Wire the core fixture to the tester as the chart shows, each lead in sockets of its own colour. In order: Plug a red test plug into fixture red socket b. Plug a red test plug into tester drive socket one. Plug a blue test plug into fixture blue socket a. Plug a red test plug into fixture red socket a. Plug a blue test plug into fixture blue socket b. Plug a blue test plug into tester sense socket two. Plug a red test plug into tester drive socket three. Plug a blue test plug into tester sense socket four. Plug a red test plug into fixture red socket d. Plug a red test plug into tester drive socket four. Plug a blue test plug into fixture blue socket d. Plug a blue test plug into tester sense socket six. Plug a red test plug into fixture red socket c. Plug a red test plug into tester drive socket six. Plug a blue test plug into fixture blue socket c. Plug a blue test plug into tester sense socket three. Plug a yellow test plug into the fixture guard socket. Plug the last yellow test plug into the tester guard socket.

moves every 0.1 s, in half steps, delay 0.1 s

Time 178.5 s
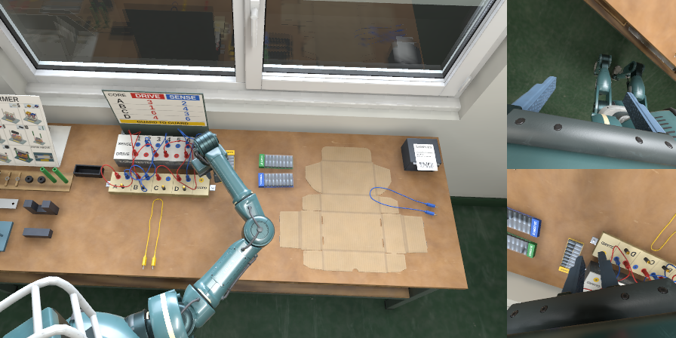C564 R471812401504600505412506452023e507770334 L322771277500600500595500533110e291727210

R533500509521556487500
R536500509519556488500
R533500509519556488500
R533500509519556488500
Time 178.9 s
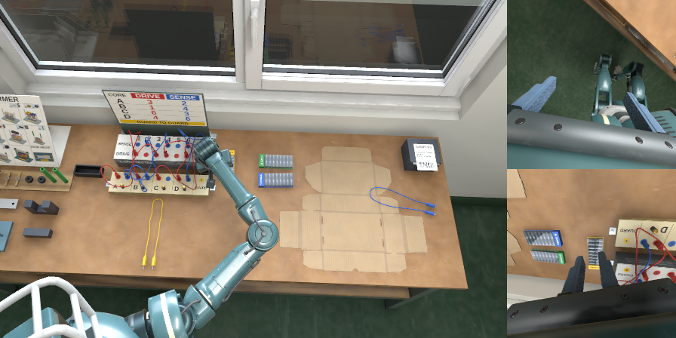C564 R478812403517597516402518493023e509771332 L322771277500600500595500533110e291727210

R534500508519556488500e500496500
R534500508519556488500e499496501
R534500508519554488500e495498506
R531500508519554488500e493500504
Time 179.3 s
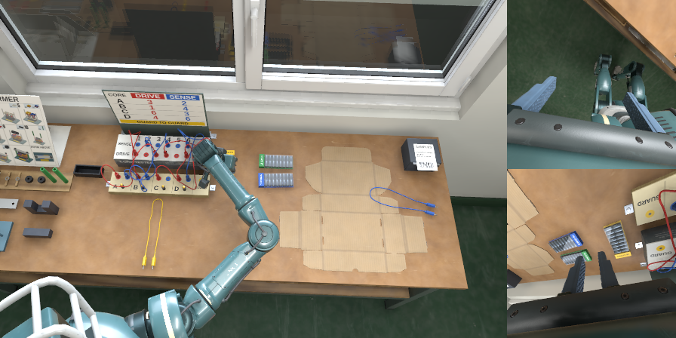C564 R485812404531593519408524530023e509770332 L322771278500600500595500533110e291727210

R533500506519556488500
R533498506519556488500
R531498508521556490500
R533502506519556488500
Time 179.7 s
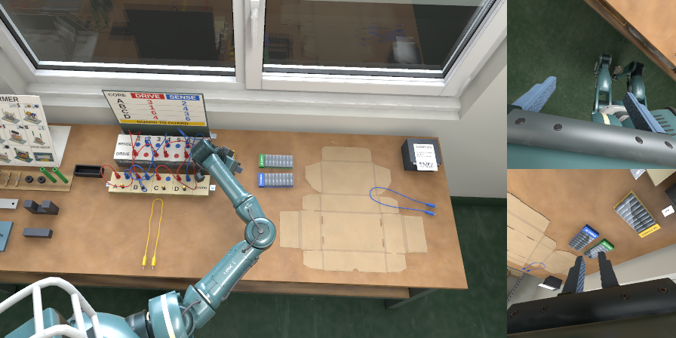C564 R492812406548587516433524571023e506771334 L322771277500600500595500533110e291728210

R531502505519556488500
R531502505519556488500
R530500503519554488500
R528500505519554488500
